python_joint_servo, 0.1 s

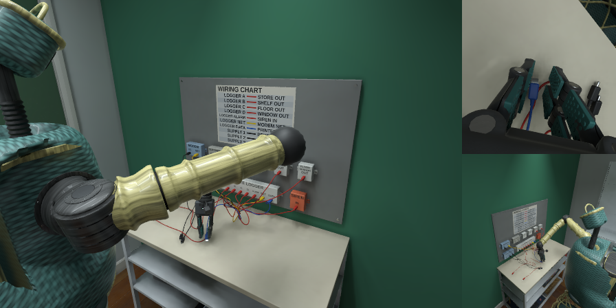R joints 102 33 53 116 -83 -68 -133, 567 -111 53, -21 -12 -97, -48 88 0, 24. Torso joints 709. Camera -180 -747 766, 79 52 -34, 54 -84 -2
arm.servo_j([1.781, 0.582, 0.931, 2.033, -1.443, -1.184, -2.318])
arm.gripper.move(0.024)
torso.move(0.709)

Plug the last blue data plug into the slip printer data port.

arm.servo_j([1.788, 0.589, 0.929, 2.056, -1.522, -1.130, -2.308])
arm.gripper.move(0.027)
